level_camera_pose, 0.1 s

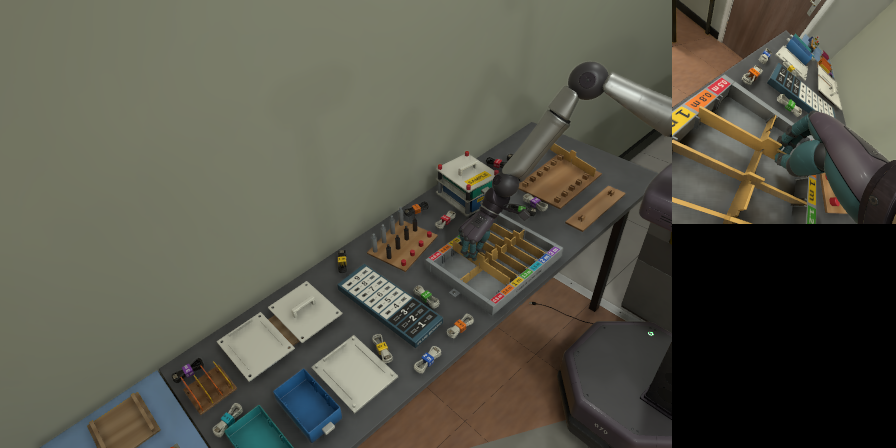R 279 1230 1178, -7 100 -3, -80 -8 -59, 0, tips 15 41 124, 24 54 126, 6 55 125, -10 43 56, -22 42 51. Base. Camera 1298, -8 66 74, 99 12 0
R570808544493600497420492441000t500500500i500500500m500500500r500500500l500500500 B500500500

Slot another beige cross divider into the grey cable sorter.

R570808544494600496419493441000t505533483i496482492m499484491r500500501l501499501
